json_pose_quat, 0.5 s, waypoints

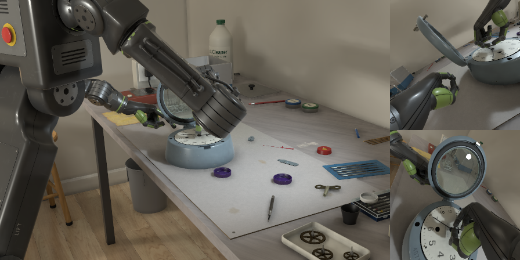R 432 -154 71, -2 9 -100, 89 45 2, 0, tips 17 36 106, 19 54 108, 7 44 69, -10 41 61, -22 40 55. L 449 43 26, 15 -34 -93, -83 47 -31, 0, tips 33 -78 94, 29 -110 122, 5 -40 64, -10 -38 59, -22 -37 54. Base. Camera -638 -989 554, 74 59 -33, 61 -79 -4
{"right": {"position": [0.432, -0.154, 0.071], "rotation": [0.032, -0.524, -0.850, -0.035], "gripper": 0.000, "thumb": [0.017, 0.036, 0.106], "index": [0.019, 0.054, 0.108], "middle": [0.007, 0.044, 0.069], "ring": [-0.010, 0.041, 0.061], "little": [-0.022, 0.040, 0.055]}, "left": {"position": [0.449, 0.043, 0.026], "rotation": [0.017, 0.478, -0.858, 0.189], "gripper": 0.000, "thumb": [0.033, -0.078, 0.094], "index": [0.029, -0.110, 0.122], "middle": [0.005, -0.040, 0.064], "ring": [-0.010, -0.038, 0.059], "little": [-0.022, -0.037, 0.054]}, "base": [0.000, 0.000, 0.000]}

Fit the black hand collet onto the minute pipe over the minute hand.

{"right": {"position": [0.432, -0.152, 0.071], "rotation": [0.034, -0.509, -0.860, -0.034], "thumb": [0.018, 0.038, 0.105], "index": [0.019, 0.052, 0.107], "little": [-0.021, 0.040, 0.055]}, "left": {"middle": [0.005, -0.039, 0.065], "little": [-0.022, -0.037, 0.055]}}
